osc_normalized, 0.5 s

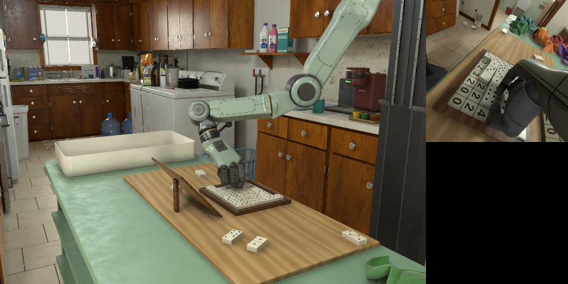R 511 -9 33, -17 -8 -98, -28 96 -3, 11, tips 22 35 129, 24 75 131, 8 54 76, -13 51 67. Camera 816 1125 446, -20 -95 -22, -98 21 0

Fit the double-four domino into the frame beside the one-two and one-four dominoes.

[0.001, -0.001, 0.049, 0.000, 0.000, 0.000, 0.80, -0.002, -0.034, 0.011, -0.004, 0.033, 0.010, 0.000, 0.000, 0.000, 0.000, 0.000, 0.000]
